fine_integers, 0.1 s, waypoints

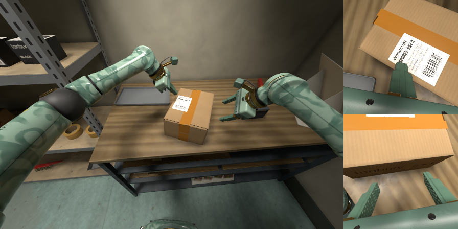R 538 -208 152, 43 41 -80, 90 -27 34, 80. L 638 15 172, 20 -55 -81, -98 -4 -21, 0. Base. Head 3 45. Camera 155 4 497, 71 4 -71, 5 -100 0
53805,-20847,15209,-22648,-18686,-9679,7970,63798,1492,17171,19423,-19755,8056,0,0,0,0,535,7858

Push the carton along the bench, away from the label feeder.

54453,-20225,11420,-22691,-18703,-9748,8067,62848,5020,16029,17665,-23022,7739,0,-8,42,-9,463,7858
